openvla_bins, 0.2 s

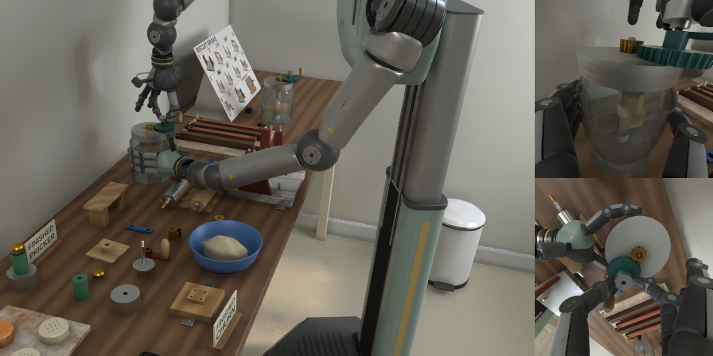R -294 -177 1571, -6 88 47, -76 -35 55, 21, tips 0 -20 144, 23 90 139, 0 18 146, -23 90 139. L -335 -75 1608, -69 -30 66, 72 -29 62, 114, tips 0 67 145, 23 -63 147, 0 -64 147, -23 -64 147. Base. Camera 792, 6 -88 -47

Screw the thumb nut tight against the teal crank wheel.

128 129 128 125 174 152 11 128 129 127 128 125 130 128 126 127 128 124 130 128 128 128 128 128 128 201 128 128 128 128 128 128 128 128 128 128 128 128 128 128 128
